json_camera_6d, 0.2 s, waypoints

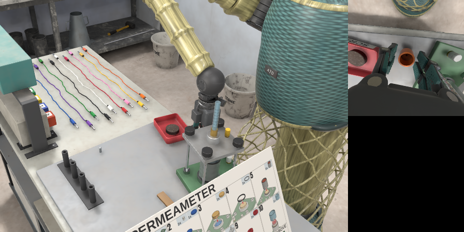R 101 81 1216, -5 81 59, 43 55 -72, 52. Base. Camera 840, 4 -81 -59
{"arm": {"position": [0.101, 0.081, 1.216], "rotation": [0.901, -0.220, 0.374, 0.431, 0.550, -0.716], "gripper": 0.052}, "base": [0.000, 0.000, 0.000]}

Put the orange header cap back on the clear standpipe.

{"arm": {"position": [0.101, 0.086, 1.220], "rotation": [0.894, -0.233, 0.383, 0.446, 0.545, -0.710], "gripper": 0.052}, "base": [0.001, 0.000, -0.001]}
